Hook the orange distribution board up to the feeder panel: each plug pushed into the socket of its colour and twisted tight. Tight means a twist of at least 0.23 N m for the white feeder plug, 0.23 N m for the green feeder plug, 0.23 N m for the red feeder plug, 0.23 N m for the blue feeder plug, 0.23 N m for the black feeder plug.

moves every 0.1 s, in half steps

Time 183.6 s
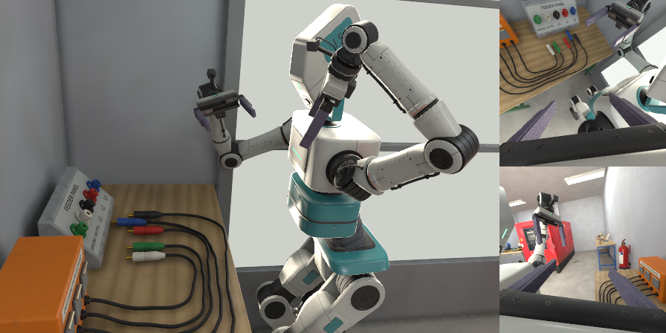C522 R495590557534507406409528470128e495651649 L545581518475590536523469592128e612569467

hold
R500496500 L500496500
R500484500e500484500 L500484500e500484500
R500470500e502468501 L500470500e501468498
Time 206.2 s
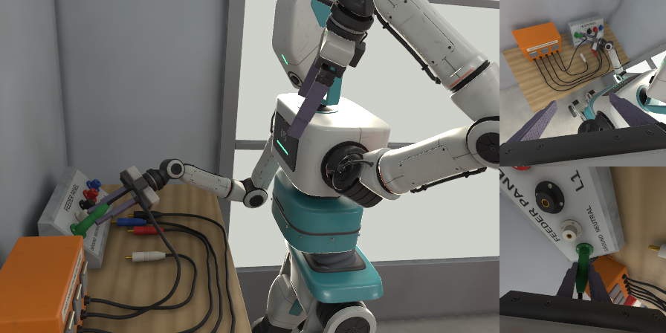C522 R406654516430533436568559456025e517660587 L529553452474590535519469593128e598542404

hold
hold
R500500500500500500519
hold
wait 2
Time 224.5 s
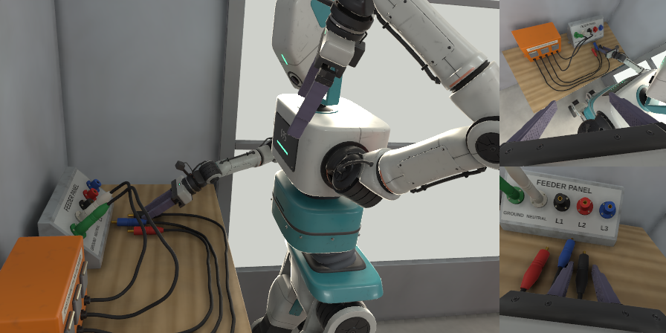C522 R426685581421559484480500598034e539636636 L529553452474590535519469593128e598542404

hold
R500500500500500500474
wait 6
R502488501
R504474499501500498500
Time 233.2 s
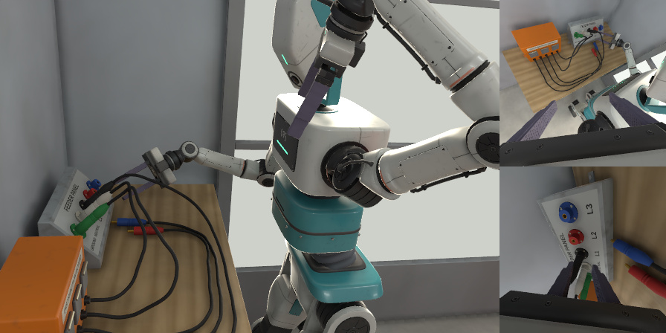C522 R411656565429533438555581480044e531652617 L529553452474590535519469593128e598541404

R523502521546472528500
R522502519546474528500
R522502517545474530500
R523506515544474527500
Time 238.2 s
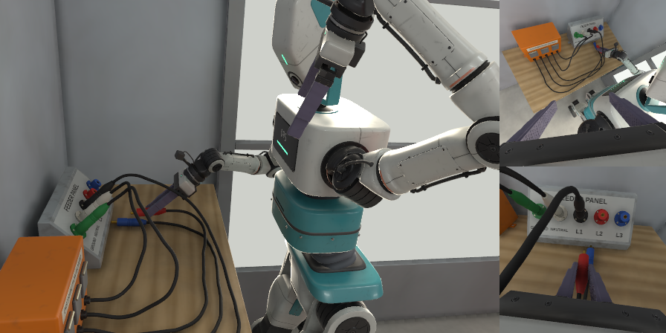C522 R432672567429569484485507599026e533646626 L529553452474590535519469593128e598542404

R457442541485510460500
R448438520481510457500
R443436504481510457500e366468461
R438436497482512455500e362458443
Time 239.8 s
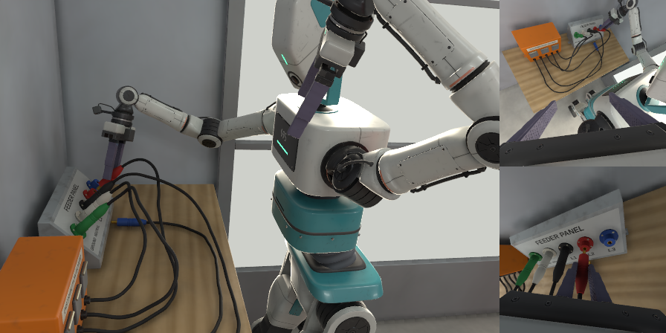C522 R401649571486593467519535592026e478617609 L529553452474590535519469593128e598542404

hold
hold
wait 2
R500500500
R496504499
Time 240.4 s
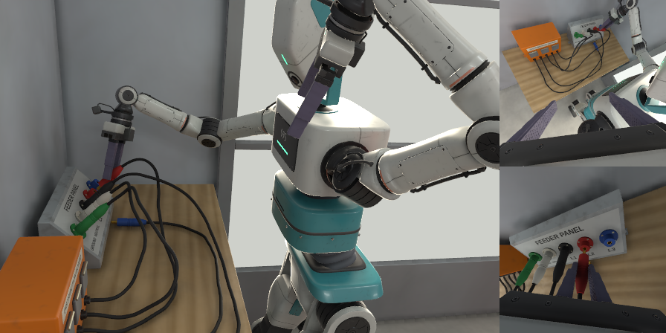C522 R401649571486593467519535592026e477617609 L529553452474590535519469593128e598541404

R494506498
R494506498
R494506500
R492506500
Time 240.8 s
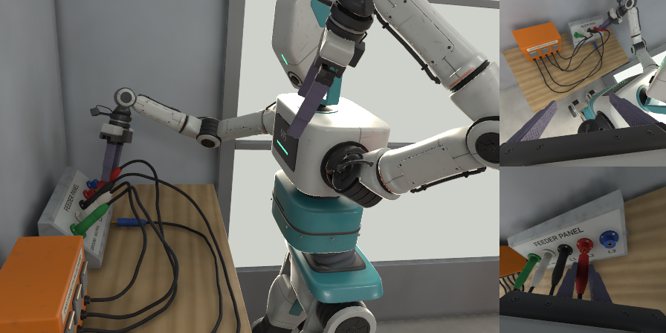C522 R400651571486593467519535592026e477616608 L529553452474590535519469593128e598542404

R492506498
R494506498
R492506500
R492506500
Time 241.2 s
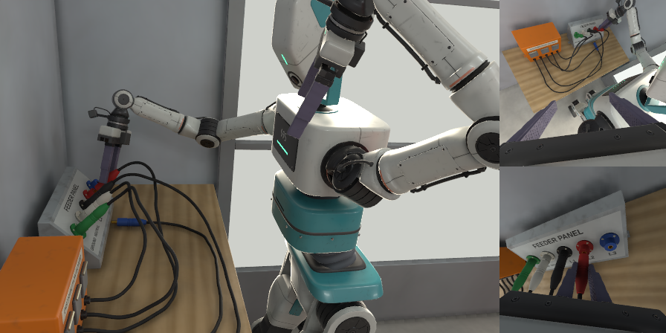C522 R398653570486593467519535592026e476616607 L529553452474590535519469593128e598542404

R492506498
R494506498
R494506500
R494506500
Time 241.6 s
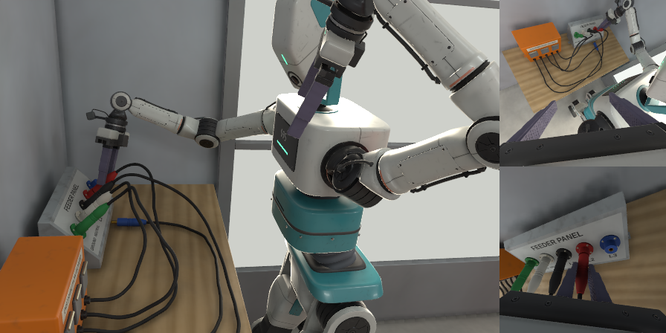C522 R397654570486593467519535592026e476616606 L529553452474590535519469593128e598542404

R494504498
hold
hold
R496502501488512497500
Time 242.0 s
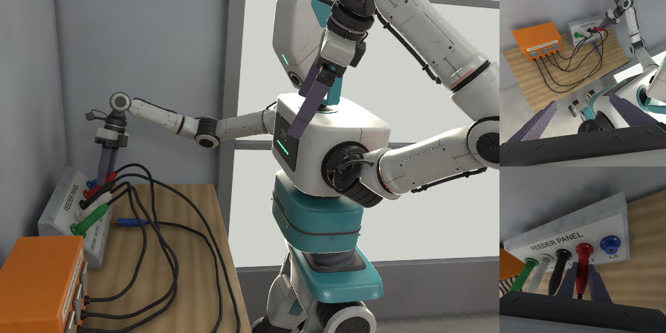C522 R396655570486593467519535592026e475616605 L529553452474590535519469593128e598541404

R496502501476524495500
R496502499466534494500
R496502499459542492500
R496502499455546491500
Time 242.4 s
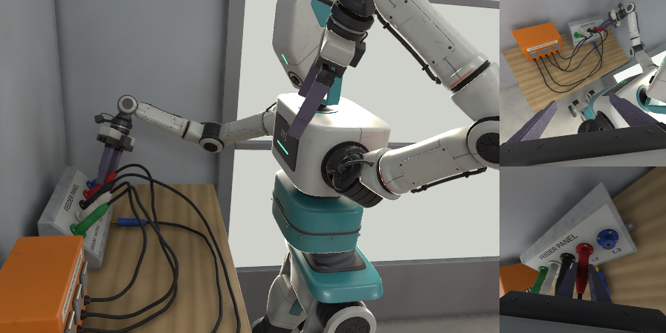C522 R396655570480584449541554573026e480622609 L529553452474590535519469593128e598542404

R496502499453548490500
R496502499453548490500
R496502499453548490500
R496502499453550490500
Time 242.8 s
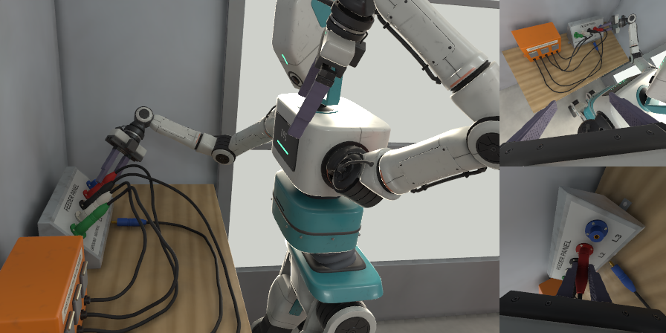C522 R396655570466567434563568537026e492634613 L529553452474590535519469593128e598542404

R496502499453550490500
R496502499453548490500
R496502499455546491500
R496502499459542492500
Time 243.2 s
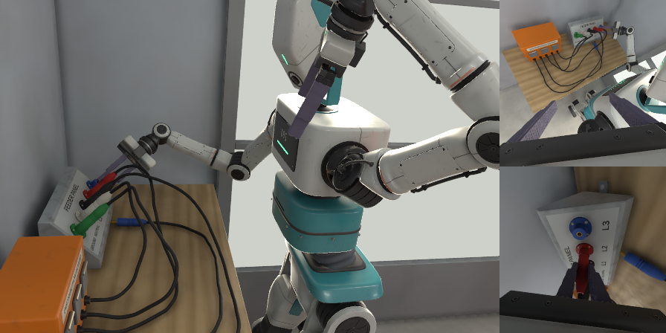C522 R396654570442543431572567481026e506647610 L529553452474590535519469593128e598542404

R496502499460540493500
R498502501462538493500
R498502501465536492500
R498504501469532493500
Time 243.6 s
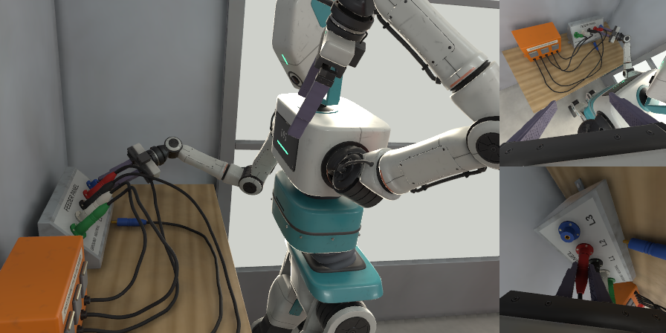C522 R395654570426529439565554446026e517656602 L529553452474590535519469593128e598541404

R498502501473528494500
R498502499476522495500e524520455
R498502501482518497500
R498504501488512497500
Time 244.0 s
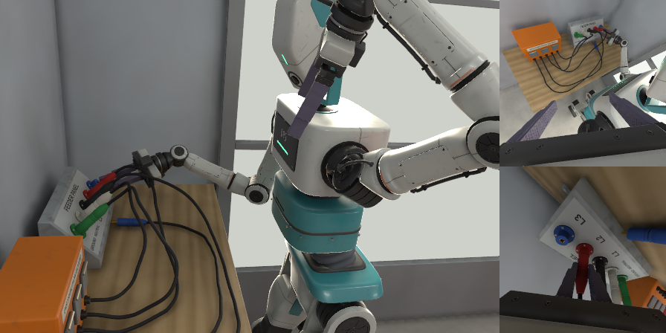C522 R395654570418523447557543430026e522660594 L529553452474590535519469593128e598541404

hold
hold
R500500500500500500500
hold
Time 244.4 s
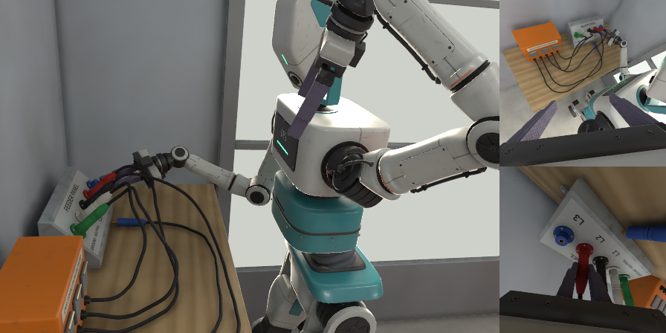C522 R395654570417522448556542428025e522660593 L529553452474590535519469593128e598542404

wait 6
R500500500500500500519
hold
hold
hold
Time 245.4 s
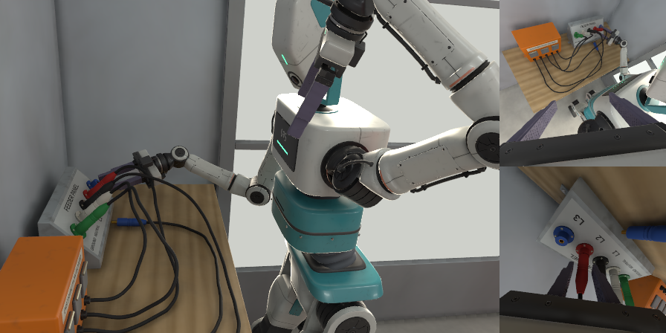C522 R395654570417522448556542428044e522660593 L529553452474590535519469593128e598542404

hold
hold
R507504506498502499500
R513508514
R522510523
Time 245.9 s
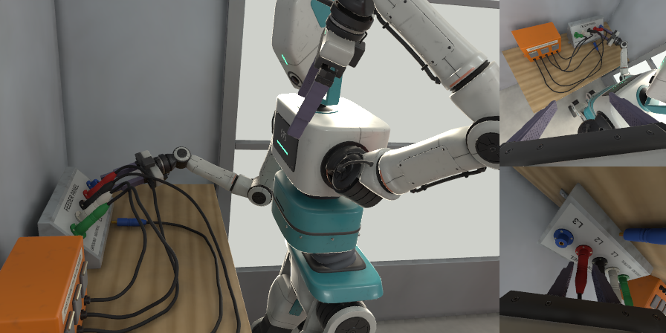C522 R397655572417522449555541428044e524661594 L529553452474590535519469593128e598542404

R531510530506498502500
R533508530519494506500
R528504527531488509500
R522502523540484512500
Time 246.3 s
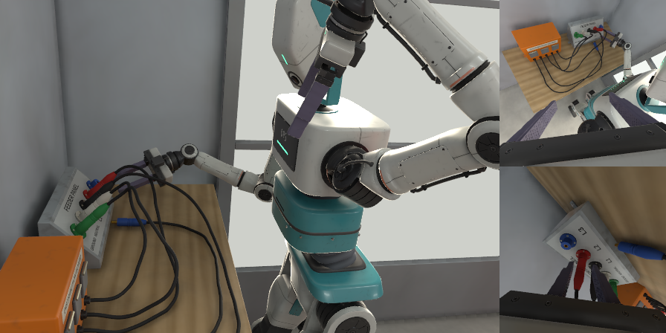C522 R404657578419527448557555440044e530660600 L529553452474590535519469593128e598542404

R520502523546480513500
R520502523548480514500e504482545
R519502522550480515500e505482541
R519500522550480515500
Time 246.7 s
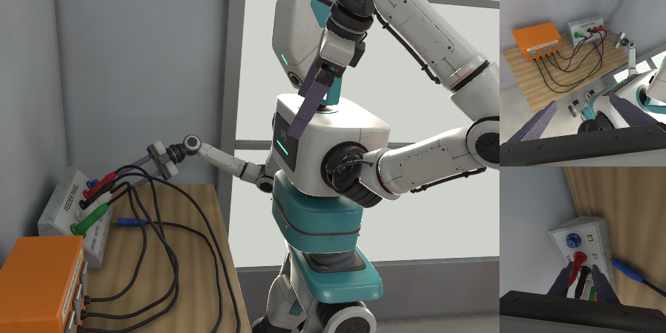C522 R408657583423538448556579474044e531656611 L529553452474590535519469593128e598542404

R519500522548480514500
R518502524548480514500
R519502522550480515500
R518508516550480515500
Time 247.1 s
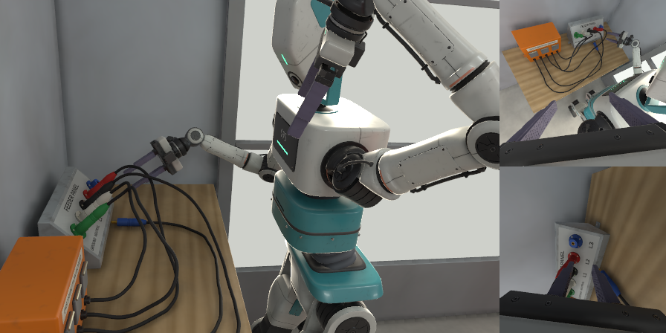C522 R412657588426548453547587515044e533650621 L529553452474590535519469593128e598542404

R517512505550480515500
R516520494550480515500e512488516
R516526488550480515500
R515528484550482515500
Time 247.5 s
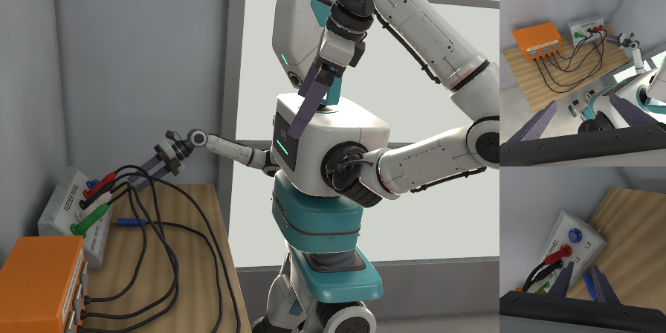C522 R416662587427557462532578554044e536647625 L529553452474590535519469593128e598541404

R515526484550482515500
R515526484548480514500e508494509
R515528484548480514500e507498504
R513526483548480514500e508498502
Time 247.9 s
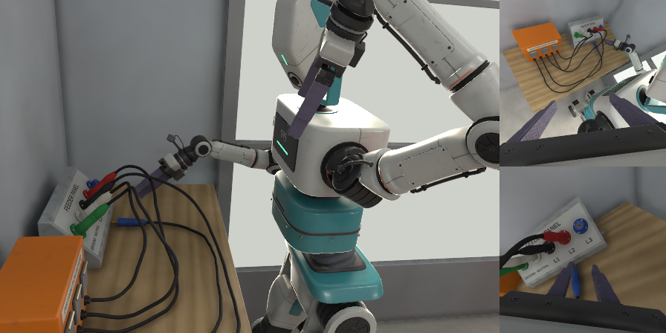C522 R419668583425560474514554583044e538645627 L529553452474590535519469593128e598542404

R514524481548480514500e506498500
R511524476548480514500e502504494
R510524467548482514500e496512484
R503522455544484513500e487522473
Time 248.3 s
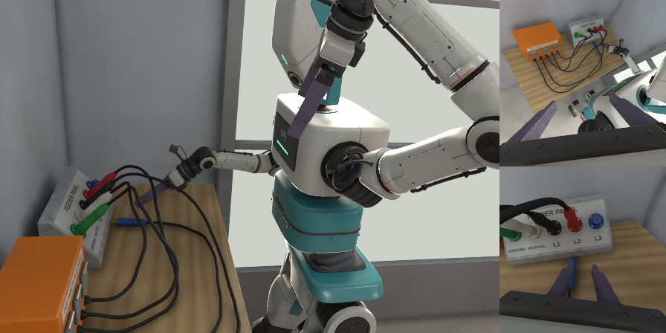C522 R422674577421560485496520598044e539646626 L529553452474590535519469593128e598541404

R499518446538484511500e482528463
R497510453529488508500e482522468
R497506468517492505500
R499504483508496502500
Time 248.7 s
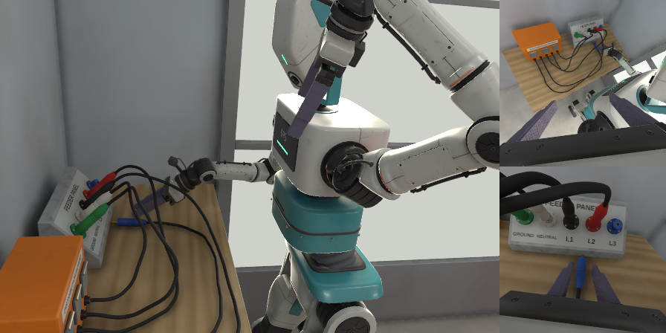C522 R421676568419558490488501599044e535651619 L529553452474590535519469593128e598541404

hold
hold
hold
R494514500
R485528500
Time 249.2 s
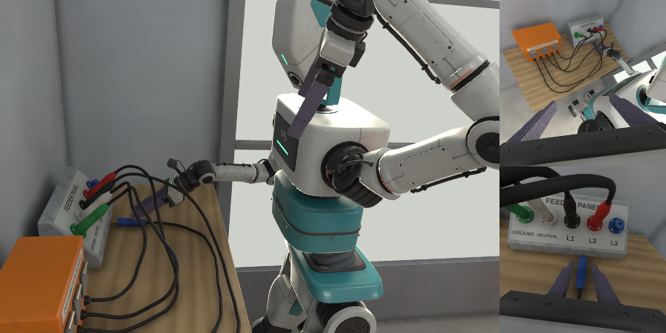C522 R421677567419557490487500599044e535652619 L529553452474590535519469593128e598542404

R480536498
R478536496
R484528497
R490516499
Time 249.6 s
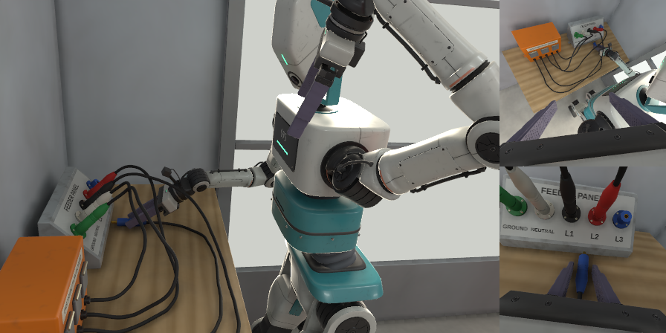C522 R416685567419557490488500599044e533653616 L529553452474590535519469593128e598542404

R496508499
hold
hold
R500500500500500500460
R500500500500500500460
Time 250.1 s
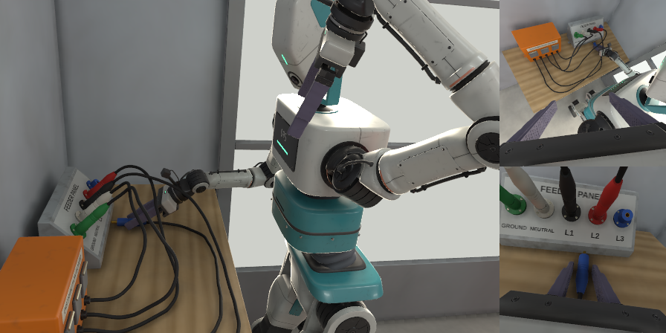C522 R416686567419557490488500599044e533653616 L529553452474590535519469593128e598542404

R500500500500500500460
R500500500500500500460
hold
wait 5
R502490501
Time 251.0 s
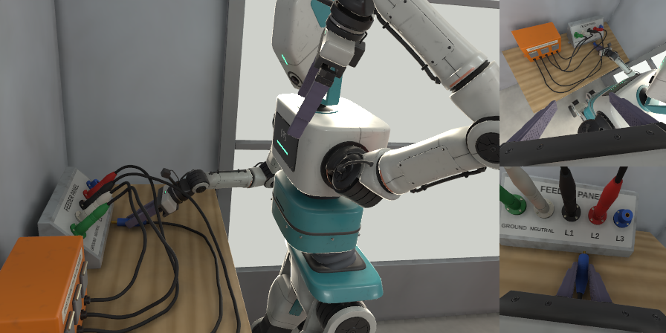C522 R416686567419557490488500599026e533653616 L529553452474590535519469593128e598542404

R505476504e501498504
R511458514499500498500e497490516
R514448531498502493500
R514452560496504486500
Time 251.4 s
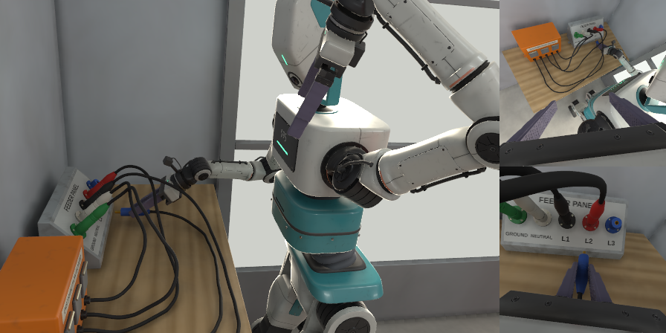C522 R419676572421561490489502599026e532650620 L529553452474590535519469593128e598542404

R513456583491504481500
R504454580487504473500e474432567
R490450564485506466500e445440544
R474444538483508459500e411448518
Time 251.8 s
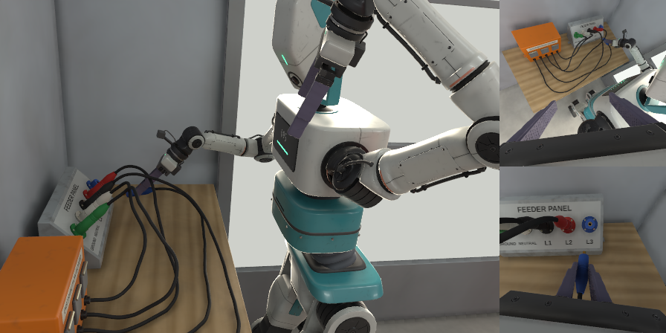C522 R418666588436576486495514599026e526637634 L529553452474590535519469593128e598542404

R464438515481508457500e390456493
R458436507481508457500e381462471
R457438504481506459500e381466451
R456440502480506461500e386458442
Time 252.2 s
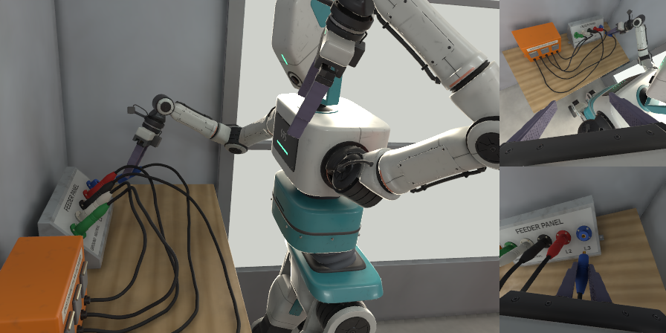C522 R410654589460589478506527596026e500628628 L529553452474590535519469593128e598542404

R454450499482506463500e399440447
R455466497486506469500e418430459
R461490499491504481500e445444474
R471508500495504490500e469472478
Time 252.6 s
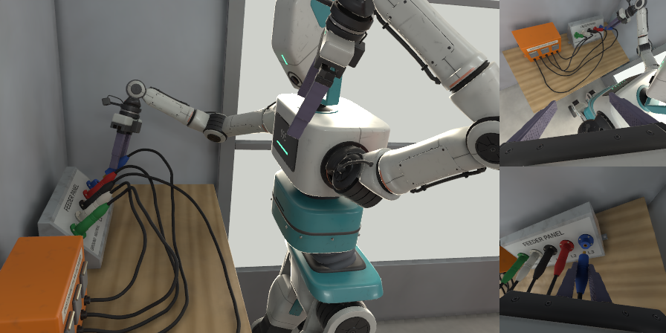C522 R400648589482593468517535592026e482615618 L529553452474590535519469593128e598542404

R479512500497504495500e482488482
R487508500499502498500
R494504500
hold
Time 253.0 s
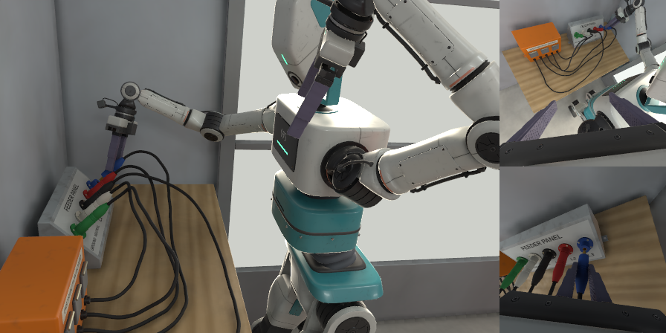C522 R398650589483593468519535592026e480613615 L529553452474590535519469593128e598542404

R500498500
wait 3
R498502499
R496506501
R494506500
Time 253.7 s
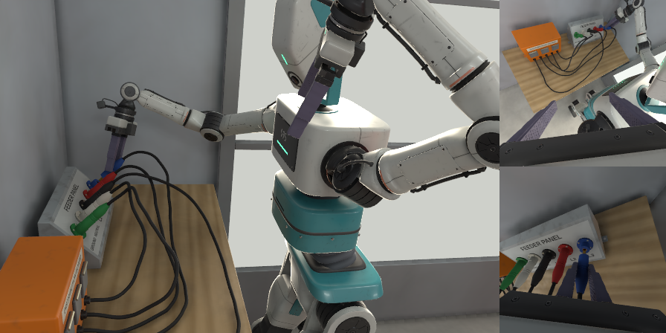C522 R397650588483593468519535592026e479613615 L529553452474590535519469593128e598542404

R492506498
R492506498
R494506498
R494506498
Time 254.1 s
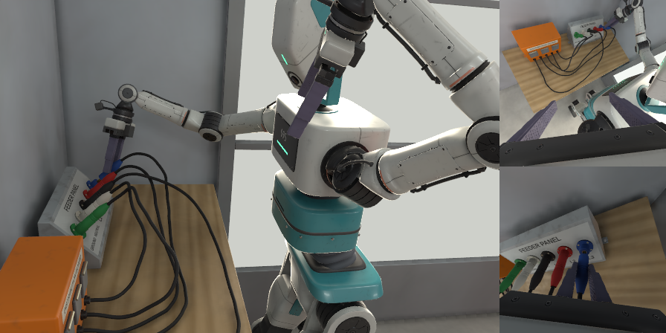C522 R396652588483593468519535592026e478613614 L529553452474590535519469593128e598542404

R492508500
R492508500
R494506498
R494504498
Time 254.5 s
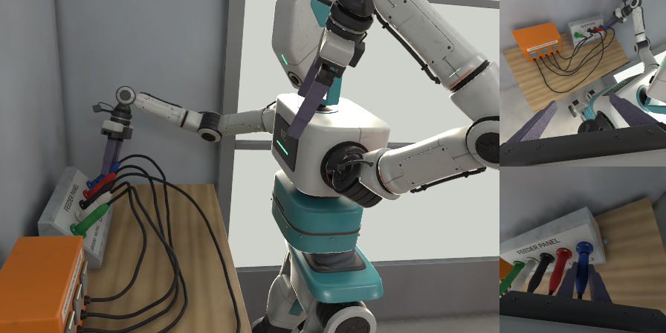C522 R394654588483593468519535592026e478613612 L529553452474590535519469593128e598542404

R494504500
R494506500
R492506500
hold
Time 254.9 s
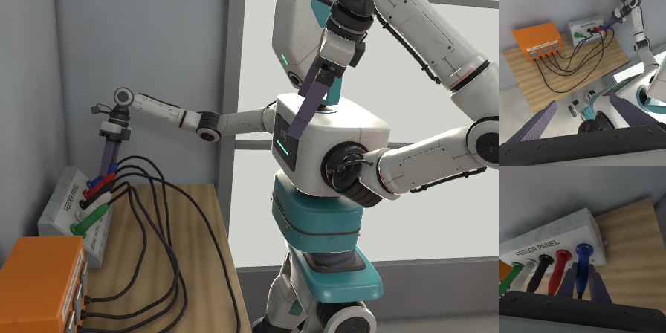C522 R393655588483593467519535592026e477612611 L529553452474590535519469593128e598542404

hold
hold
R496502501488512497500
R496502501476524495500
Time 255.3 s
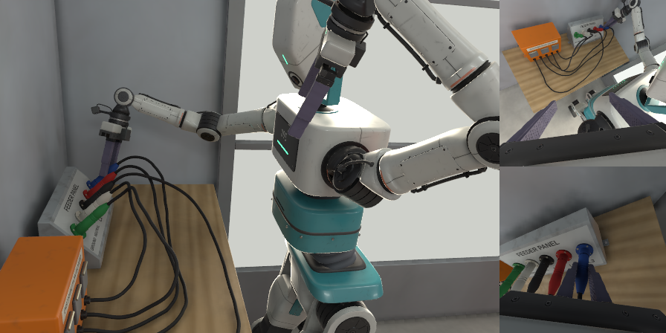C522 R393655588483592465522538590026e477612611 L529553452474590535519469593128e598542404

R496502499467534492500
R496502499459542492500
R496502499455546491500
R496502499453548490500
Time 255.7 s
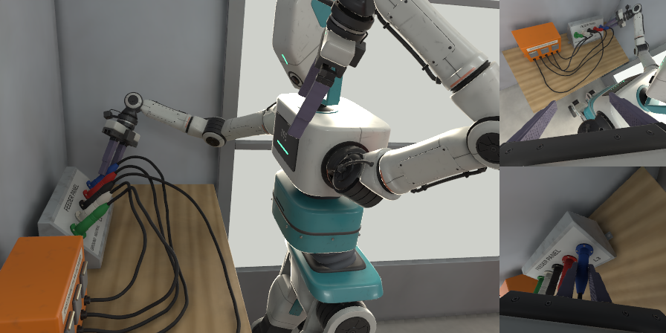C522 R393655587474580446548559564026e483619616 L529553452474590535519469593128e598542404

R496502499453548490500
R496502499453548490500
R496502499453548490500
R496502499453548490500
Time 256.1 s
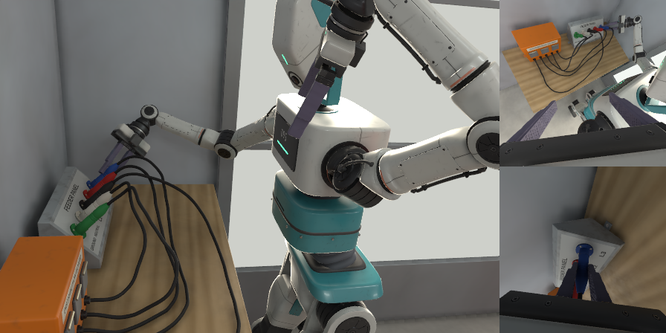C522 R392655587456560433568571519026e494631619 L529553452474590535519469593128e598542404

R496502499453548490500
R496502499455546491500
R496502499457544491500
R496502499460540493500
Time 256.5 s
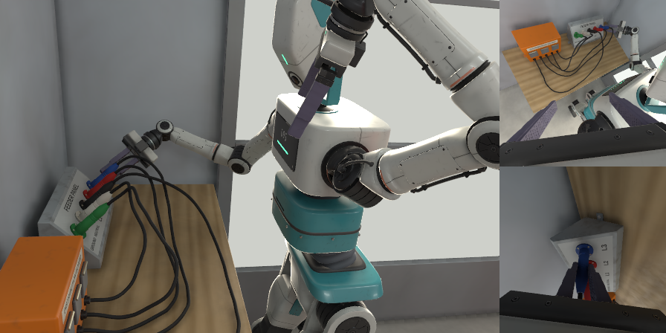C522 R392654587436541435571564471026e507644616 L529553452474590535519469593128e598542404

R498502501462536493500
R498502501465534492500
R498504499469534493500
R498502499473530494500
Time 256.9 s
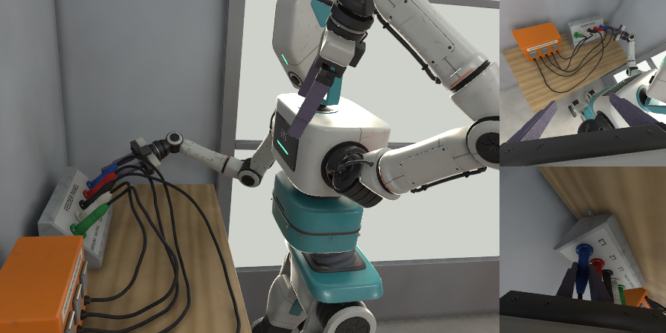C522 R392654587422529444562550440026e516652610 L529553452474590535519469593128e598541404

R498502499479522494500
R498504501482516497500
R498504501486512498500
hold
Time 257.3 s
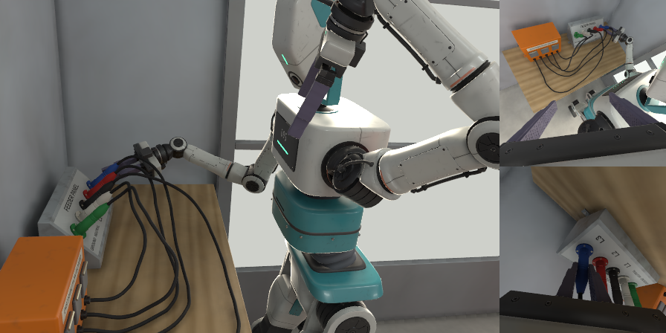C522 R392654587417525450556542429026e519655606 L529553452474590535519469593128e598541404

hold
R500500500500500500500
hold
hold
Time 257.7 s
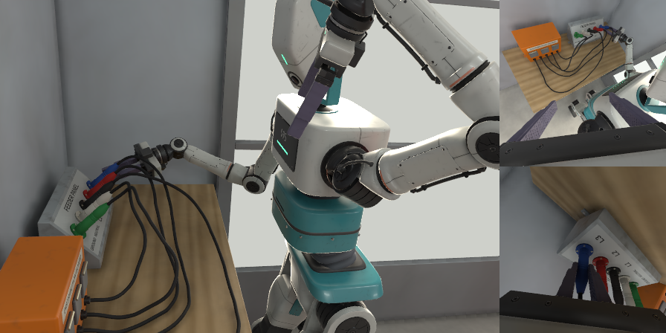C522 R392654587417525450556541428025e519655606 L529553452474590535519469593128e598542404

hold
R500502500500500500519
hold
hold
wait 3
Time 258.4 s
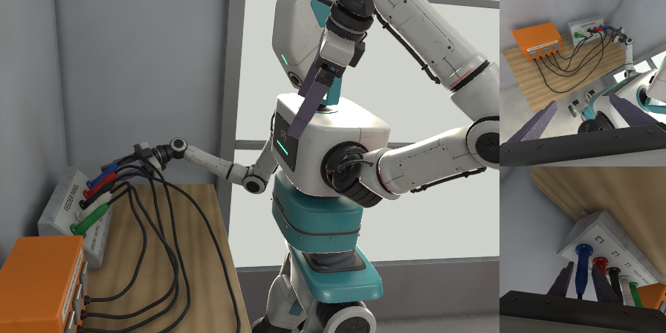C522 R392655587417525450556541428044e519655606 L529553452474590535519469593128e598542404

R500498500
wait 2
R507502506
R514506515498502499500
R526508524502502501500
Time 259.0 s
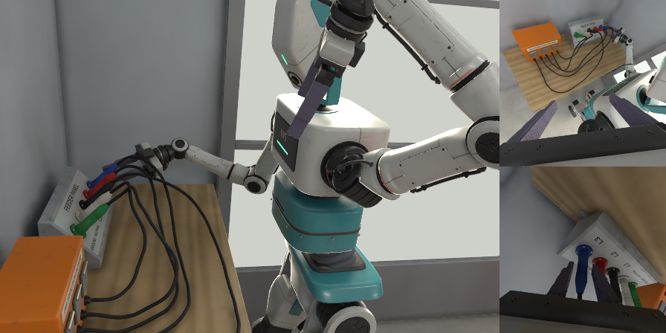C522 R393655589417525450555541428044e521655606 L529553452474590535519469593128e598542404

R535508529508498502500
R538502526521490506500
R537496521534484512500
R535494516544480515500
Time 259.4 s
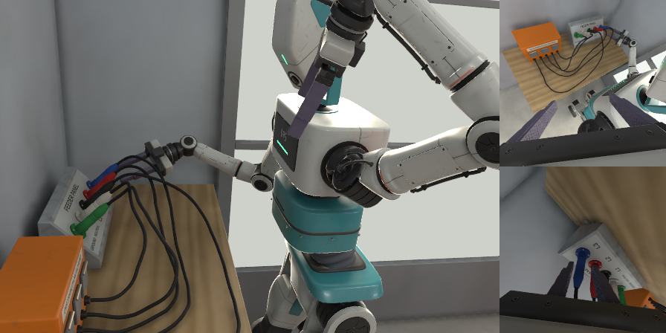C522 R402656595419528449557554439044e528654612 L529553452474590535519469593128e598542404

R532492513549478517500
R532492513551478517500
R533490514553478518500
R533490514554476516500
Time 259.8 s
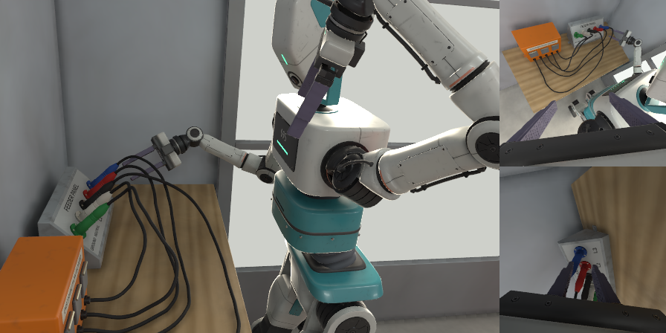C522 R409654598423538449555580475044e532650620 L529553452474590535519469593128e598542404

R532490513552476515500
R532492513551478517500
R531492515549478517500e522482523
R531490515548478514500
